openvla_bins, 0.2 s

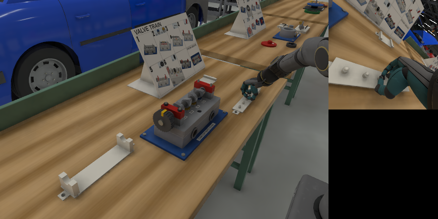R 354 -48 1034, -3 83 56, -41 -52 75, 4, tips 15 26 90, 15 49 91, 6 37 62. Base. Camera 1388, 3 -83 -56

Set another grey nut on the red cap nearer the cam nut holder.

128 128 128 128 128 128 0 129 130 127 128 127 128 128 128 128 128 128 128
